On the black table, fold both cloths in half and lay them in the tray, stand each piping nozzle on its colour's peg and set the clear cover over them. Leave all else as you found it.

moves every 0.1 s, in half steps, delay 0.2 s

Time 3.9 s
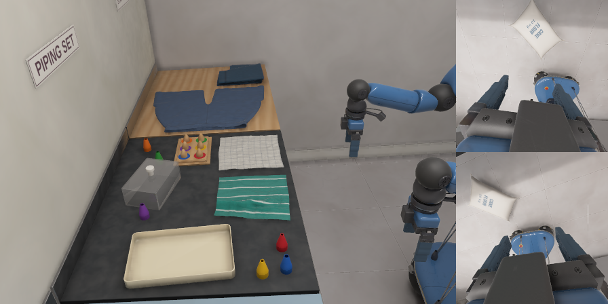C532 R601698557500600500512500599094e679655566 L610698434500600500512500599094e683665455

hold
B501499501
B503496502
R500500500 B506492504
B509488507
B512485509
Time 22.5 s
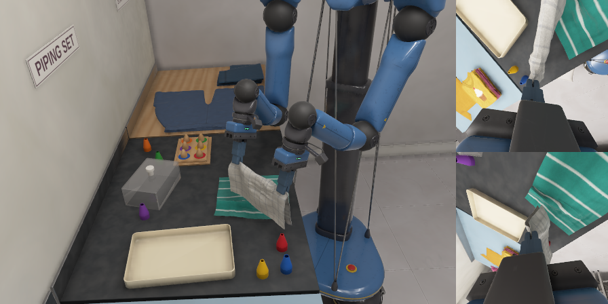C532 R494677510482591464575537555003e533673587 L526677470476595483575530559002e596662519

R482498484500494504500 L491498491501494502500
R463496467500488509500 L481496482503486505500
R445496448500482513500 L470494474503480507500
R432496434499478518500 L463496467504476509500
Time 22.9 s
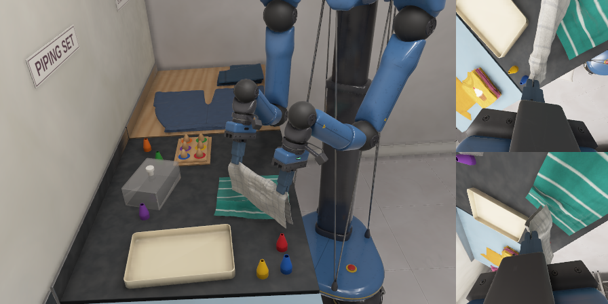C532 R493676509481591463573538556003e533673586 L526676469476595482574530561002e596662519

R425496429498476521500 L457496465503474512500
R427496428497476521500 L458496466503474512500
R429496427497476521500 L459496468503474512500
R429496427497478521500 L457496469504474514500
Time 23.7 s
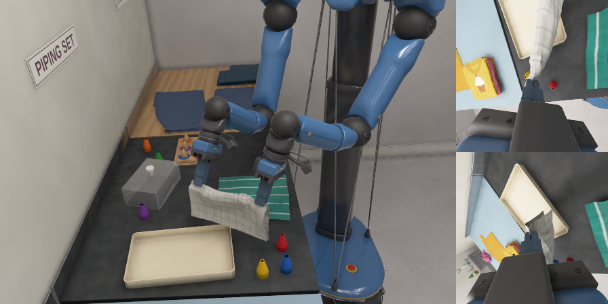C532 R463675479470583454538555574003e518665565 L508675455468592478541534584002e586654511

R434490423499478522500 L451490470506476513500
R435488422501478522500 L450488472508474512500
R438486423503478521500 L448488473508474512500
R438486423506480522500 L447488471509476511500
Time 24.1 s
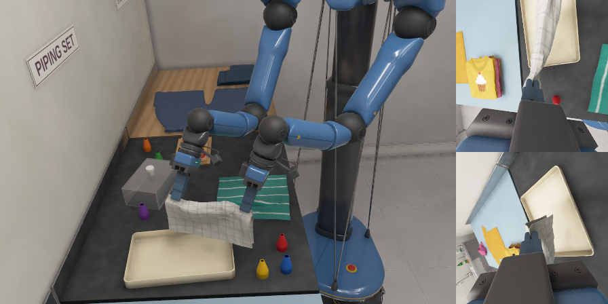C532 R448674462465578448516559579003e510657554 L497674448464590475521534592002e580647507

R440486422508480523500 L446486470512476512500
R443486425510480522500 L447486471514478511500
R454488438510484517500 L457488478510482508500
R468490455508490512500 L469490486508486507500
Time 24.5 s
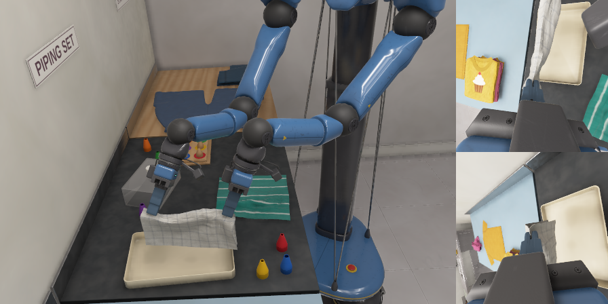C532 R434672445462575446494556583003e501644541 L485671442461589475500527596002e572636502

R485494476503494507500 L486494493
hold
hold
L501498502
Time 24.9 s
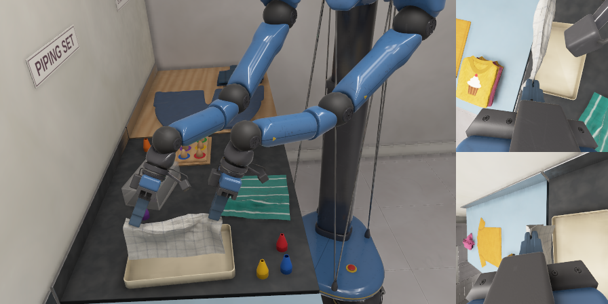C532 R427670435459575447482550585003e495629532 L478670438460588476489521597002e567626498

hold
L500500500
hold
hold
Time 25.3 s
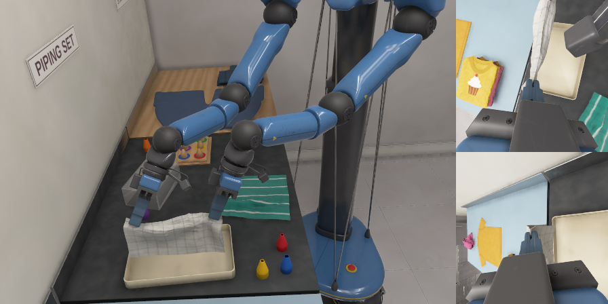C532 R427670435459574447481550584003e495629532 L478670438459588476489521597002e567626498

R501508502e500512500 L501508502e500510500
R501524502e500528500 L501526502e500528500
R500540500e500540500 L500540500e500540500
R499546498e500542500 L499546498e500542500
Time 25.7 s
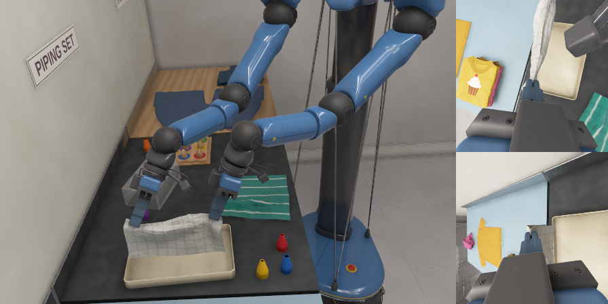C532 R427671435459574447481550584003e495630532 L478671438459588476489521597002e567627498

R499542498e500542500 L500542500e500542500
R500528500e500536500 L500528500e500536500
R501510502 L503510501
L503498501
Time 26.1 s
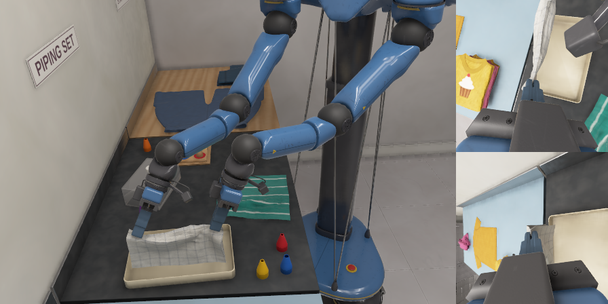C532 R427680435459574447481550585003e495639532 L478680438459588476489521597002e567636498

hold
hold
hold
hold
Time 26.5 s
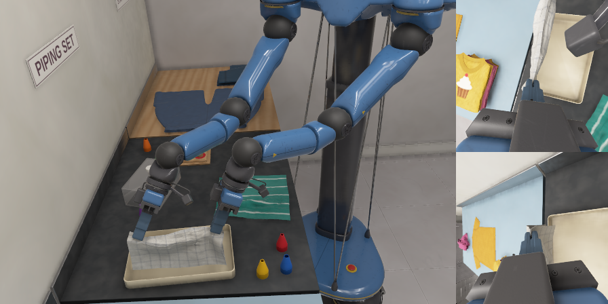C532 R427682435459574447481550584003e495641532 L478682438459588476489521597002e567638498

R500502500 L501502502
R501516502498500501500 L500518504
R500534504497500503500 L499536507
R498552510 L498552510502498499500
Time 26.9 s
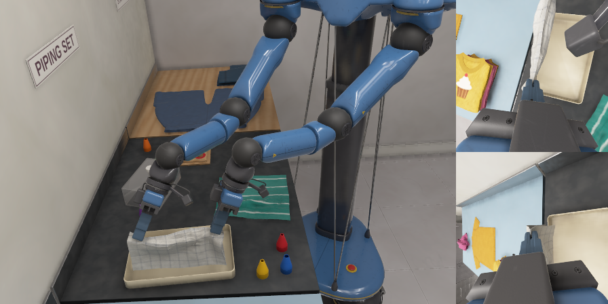C532 R427682435459574447481550585003e495641532 L478682438459588476489521597002e567639498

R498562514 L499560516
R499562527504500498500 L497560528
R498556538506500495500 L498556538
R498552547509500491500 L498550547
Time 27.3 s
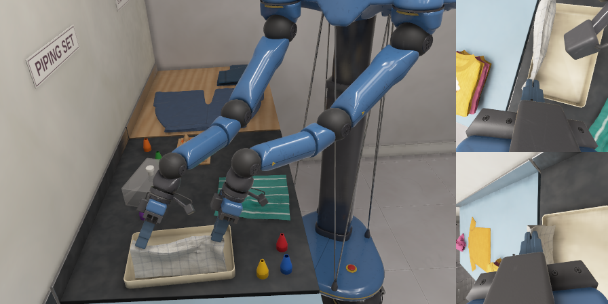C532 R427693436458573446481551584003e496644534 L478693441460589477488520597002e567640499

R498548547511500491500 L498548549502500499500
R498550547512500492500 L498550547
R498550547514500491500 L497550546501500497500
R497550546513500490500 L497550546
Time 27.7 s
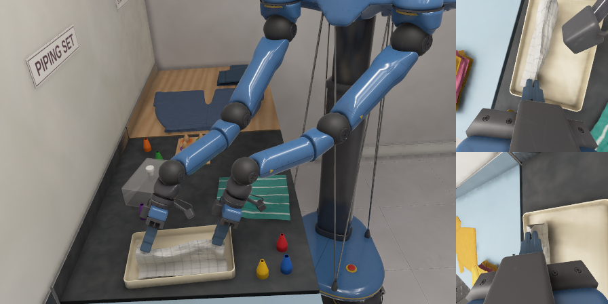C532 R426705446463579451483546587003e495649538 L477705450460589477488520597002e568646505

R497546546511500491500 L497546546502500499500
R499540545510500493500 L498540543
R499530540508500494500 L499530540
R497520537 L499520536
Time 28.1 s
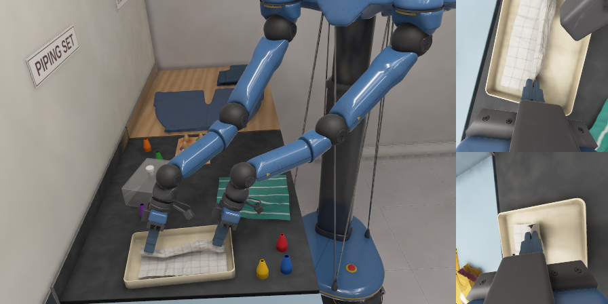C532 R425716456468585459486539591003e493651541 L476716460462590478489519598002e569650510

R498514534504500498514 L498514534500500500514
R500506520 L498506521
hold
hold
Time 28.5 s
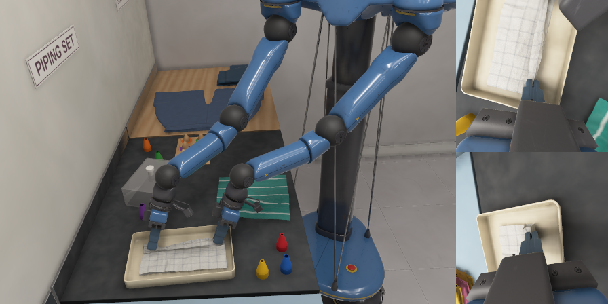C532 R425721464471588462487536593002e494655546 L476721468462590478489519598002e569653514

hold
hold
hold
hold
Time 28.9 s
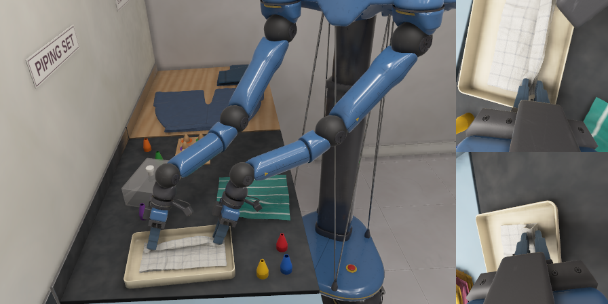C532 R425720465471588462487535593016e494655546 L476721469462590478489519598016e570654515

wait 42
R501502502 L500500500
R500492504 L500488504
R501478506 L499474507
R500458504 L499458507500500500500
R500446504 L500446504
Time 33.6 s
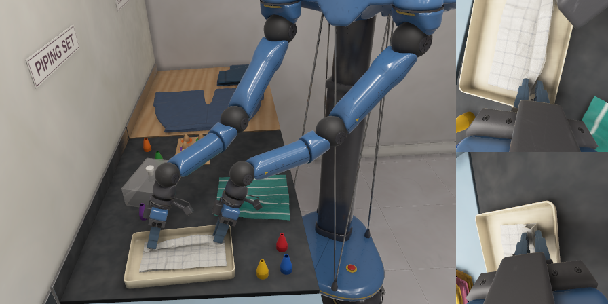C532 R425719465471588463488535593016e494656547 L476719470462590478489519598016e570654515

R501434502 L500434500
R500428500 L500428500
R499440498 L500440500
R500460500 L500460500
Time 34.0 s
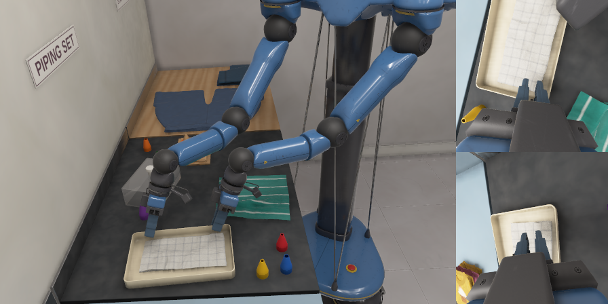C532 R425707466471588463487535593016e495657548 L476707470462590478489519598016e571656516

R500482500 L499480498
R500494500
L500500500
hold
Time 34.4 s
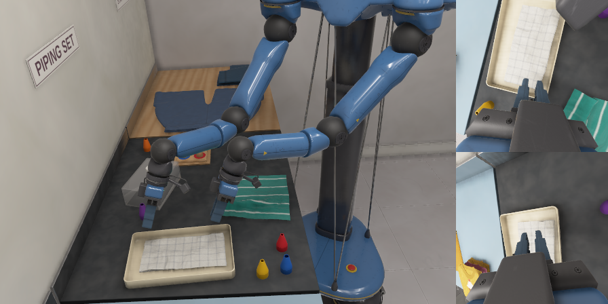C532 R425699466471588463487535593016e494657547 L476699470462590478489519598016e570655516

R503502503502500499518 L503500503500500500518
R516502515504502498500 L516502515502502499500
R530504532506504499500 L531506530503502497500
R548508553509504500500 L551510549505504496500
R564510567511504499500 L566510562506506495500
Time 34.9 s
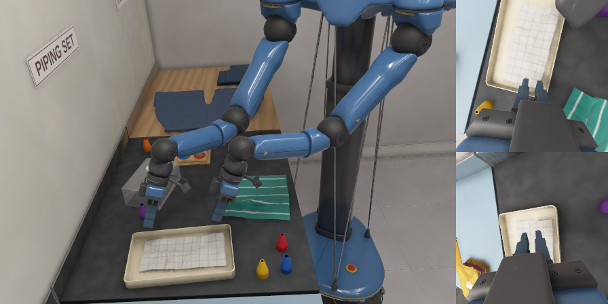C532 R426700467471589464488534593016e495658548 L477699471462590479489518598016e572657516

R574512574513506499500 L574512570508506494500
R574512574514506498500 L575512571508506494500
R572514575516506497500 L575514571508508494500
R572514575516506497500 L575516571508508494500
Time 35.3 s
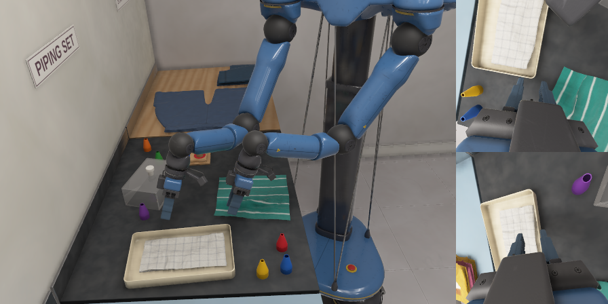C532 R439702481470591472492527596034e505669557 L490702484465592484493514599034e582668523

R573514577514506496500 L575516571508506494500
R573514577514506496500 L575514573508506494500
R573514577516506497500 L575512573508508494500
R573514577516506497500 L575512571508508494500
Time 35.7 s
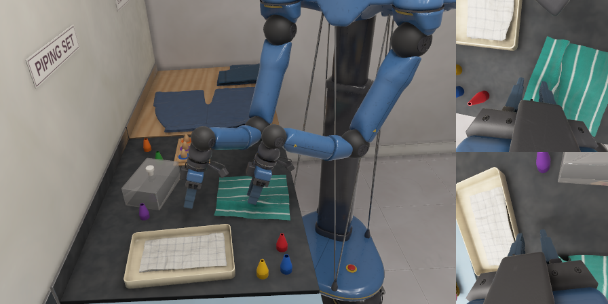C532 R455705498471594483497516599034e516678567 L507705499468594491499509600034e596677531

R574512574514506496500 L574514570507506492500
R567512570514506496500 L570514567507506492500
R552510555512504497500 L555510552506506495500
R537506538508502498500 L536508536
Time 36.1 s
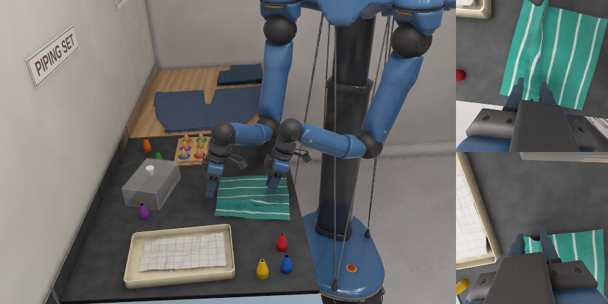C532 R471707514473596494501506600034e527683579 L523708515472596498504503600034e610683537

R519504518505502497500 L519504518503502497500
hold
hold
R498500501500500500500
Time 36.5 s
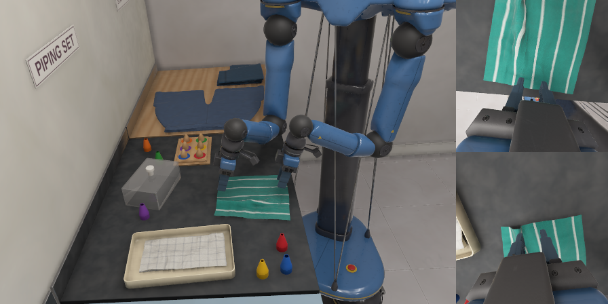C532 R480709523474597501504500600034e532684585 L532709523474597502507500600034e618684540

R501502502 L500504500
R502520504 L501522502
R502542504498502501500 L501542502
R502550504498504501500 L500548500499500503500
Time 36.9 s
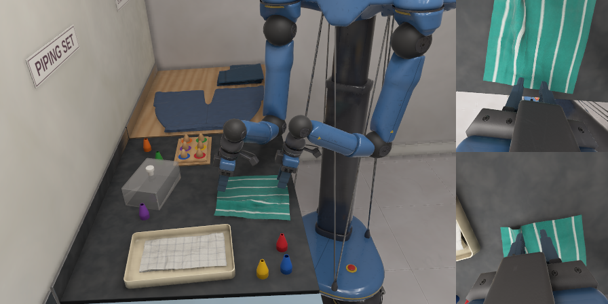C532 R479709523475597501504500600034e532684585 L532709523475597502508500600034e618684540

R503548505 L500546500
R502538504 L502538499
R501526502 L502526499
R500512500 L500514500
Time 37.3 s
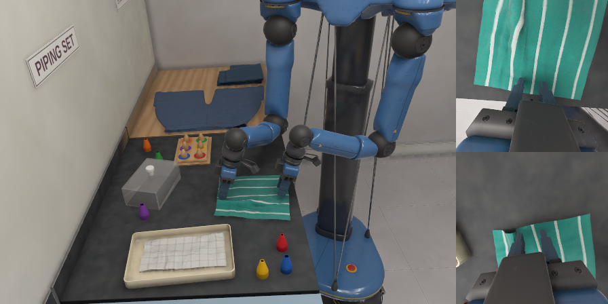C532 R480719524474597501506500600034e534685589 L532719523474597502507500600034e622685541

hold
hold
R498502501
R498504501 L500502500
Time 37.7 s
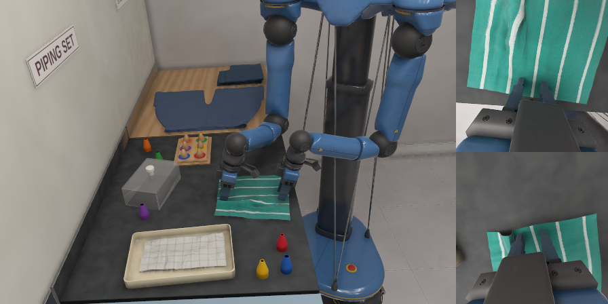C532 R480723524474597501506500600034e534685590 L532723523474596502507500600034e623685542

R498506501 L498504501
hold
R498508501 L498506501
hold
hold
hold
R498508501500500500492 L498506501500500500492
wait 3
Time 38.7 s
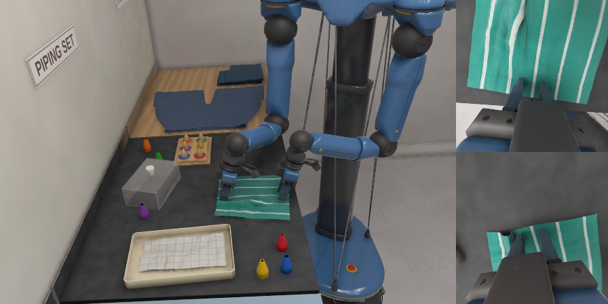C532 R480723524474597501506500600035e534685590 L532723523474596502507500600034e623685542

L497506499500500500492
R497508499500500500492
L499508498500500500492
R497506499500500500492
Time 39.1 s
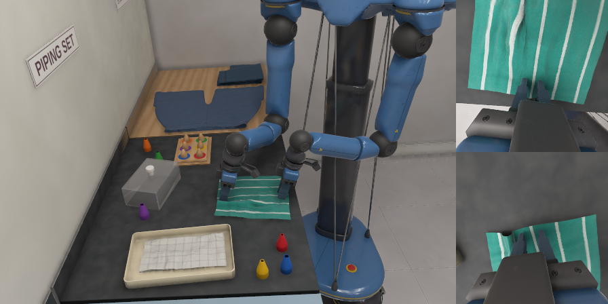C532 R480723525474597501506500600027e534685590 L532723524473596502508500600020e623685542

L499506498501500497495
R497508499500500500495
L499508498500500500497
R499508498500500500497
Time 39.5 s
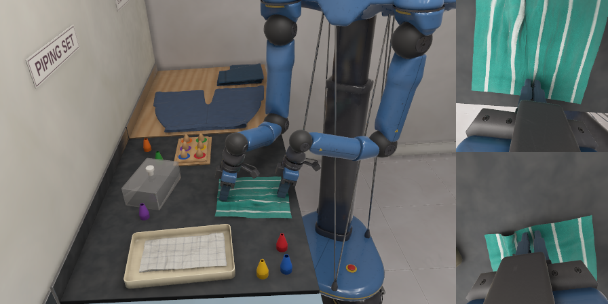C532 R480723525474597501506500600013e534685590 L532723524474596502508500600006e622685541

hold
R499508498500500500497
L499508498499500498497
hold
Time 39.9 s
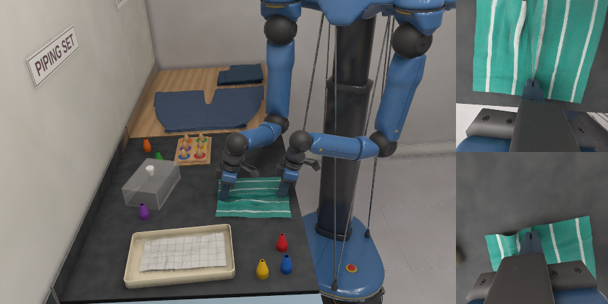C532 R480723524474596501506500600003e534685590 L532723524473596502508500600002e622685541

hold
hold
R500486500493498494500 L499486498498496501500
R500462500484494490500 L499462498496494500500
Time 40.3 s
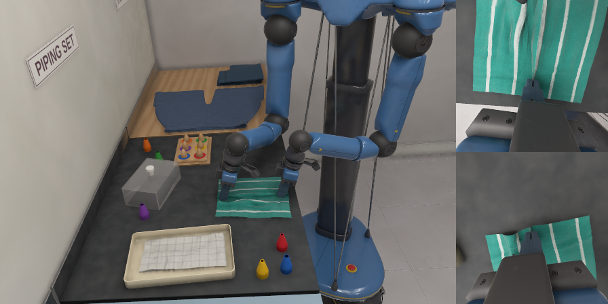C532 R480723524473596501506501600002e535685591 L532723524474597502508500600002e622685541

R499436498475492489500 L498434501494492501500
R500418500472492493500 L498416501493492503500
R502408499473492499500 L498408501495494509500
R501406497477494506500 L497406499495496513500
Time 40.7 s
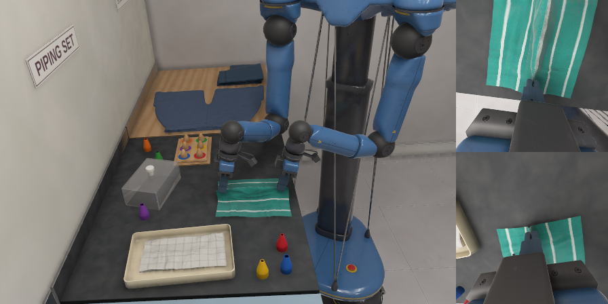C532 R479713524480597486502514599002e535685592 L531713523473596497503504600002e621685541

R493408485479498512500 L492408486494498516500
R481416469482500513500 L482416471494498516500
R469436446486498508500 L469436451494498511500
R458458429492498506500 L457458434493496508500
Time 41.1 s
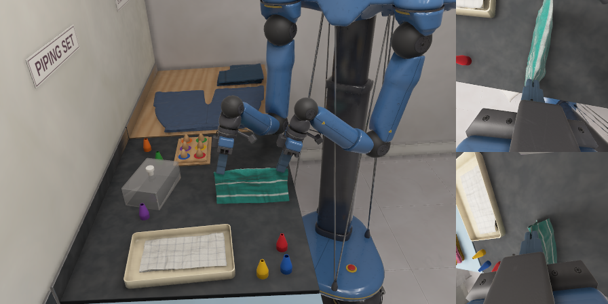C532 R479692522475592469497531595002e534685592 L530692521463593492500508600002e616684541

R452476421494498505500 L452476423493496503500
R449486418492498506500 L450486420494496501500
R451494417492498506500 L451492421494496501500
R452498419492496506500 L452496423494496501500
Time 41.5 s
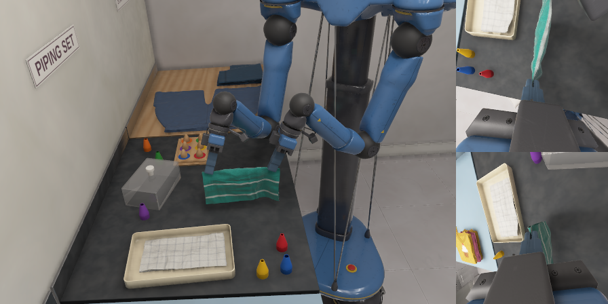C532 R469684507471588463494537593002e525683579 L521684507459590487497513599002e605681535

R452500419490496507500 L453500422496496500500
R451500417490498507500 L452500421495498498500
R451502417492498506500 L451500421495498498500
R451502417492498506500 L451500421496496500500
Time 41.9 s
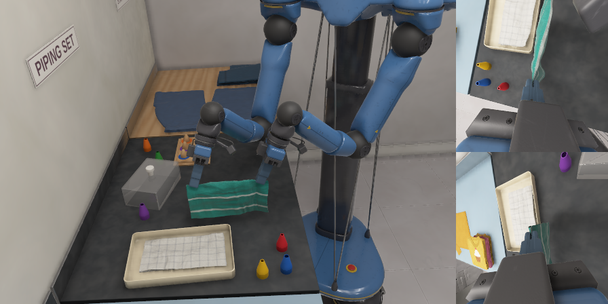C532 R458683488468585457491543590002e517678568 L510683489460590483494516599002e595676527

R451500417492498506500 L451502421496496500500
R451500417494498505500 L451500421
R452502419494498505500 L452500423497496499500
R452502419495498504500 L452500423
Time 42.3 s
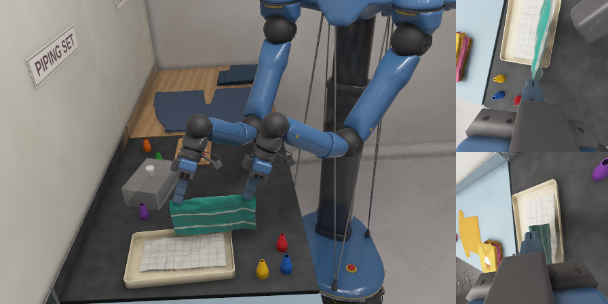C532 R447683470466581452488547588002e510672558 L499683472462590480493519598002e585668519

R452500419495498504500 L451500421498498501500
R452500419496498506500 L452500423498498501500
R452500421 L452498425
R456498423501500506500 L454498429501498502500
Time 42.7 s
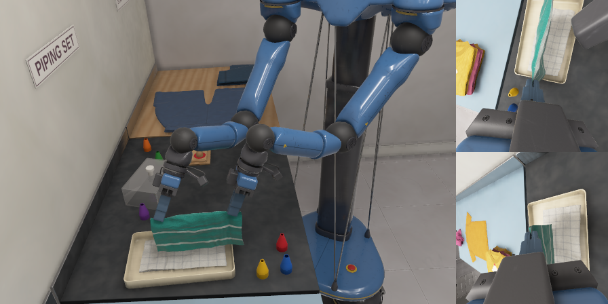C532 R436683452464578449485549586002e502661546 L488683454463590478491520598002e576656509

R463498440503500505500 L463498442502498504500
R474500457502500504500 L473498460
R486500478 L486498478
hold
